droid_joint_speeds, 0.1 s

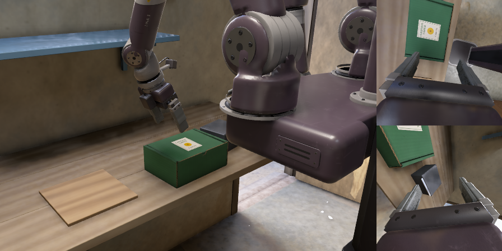R joints -8 8 81 103 5 -70 91, 407 -161 191, 85 3 -53, 53 2 85, 94. L joints 1 19 52 82 44 37 53, 424 103 195, -1 -42 -91, -100 -4 3, 94. Torso joints 833. Base. Camera -309 658 538, 71 -60 -36, -64 -76 0

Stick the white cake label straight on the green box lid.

done
